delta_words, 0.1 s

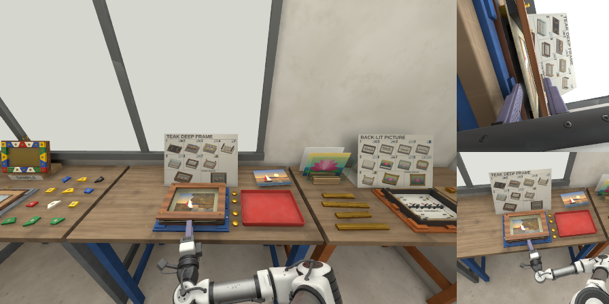R -154 589 401, -17 0 99, 0 -100 0, 35. Base. Camera 629, 0 51 86, 100 0 0

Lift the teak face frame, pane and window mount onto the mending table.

R away 4 tipaway 0 B500500500
